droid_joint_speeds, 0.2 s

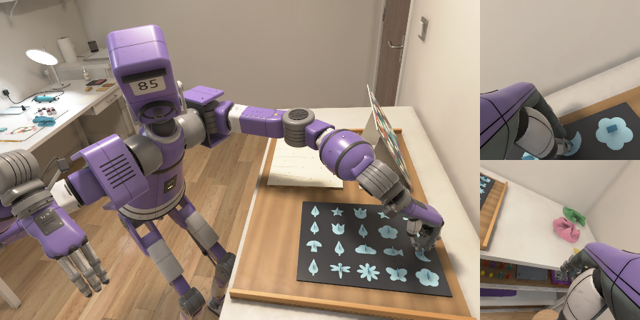R joints -32 77 113 132 101 -98 31, 317 -367 1116, 0 0 -100, 100 0 0, 96, tips 15 -12 123, 21 106 124, 4 106 125, -13 107 122. L joints 121 21 -95 46 58 -64 76, 770 218 922, 14 -8 -99, -78 -62 -6, 0, tips 15 -38 125, 16 -57 126, 6 -43 74, -10 -41 66. Torso joints 365. Camera 850 -426 1587, -61 57 -55, 74 66 -13

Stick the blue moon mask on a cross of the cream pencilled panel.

[0.00, 0.01, 0.00, 0.00, 0.00, 0.00, 0.00, 0.00, 0.000, 0.000, 0.000, 0.000, 0.000, 0.000, 0.000, 0.000, 0.000, 0.000, 0.000, 0.000, -0.06, -0.02, 0.00, -0.05, -0.03, 0.05, 0.01, 1.00, -0.005, -0.010, 0.004, 0.001, 0.013, 0.001, 0.000, 0.000, 0.000, 0.000, 0.000, 0.000, 0.000]
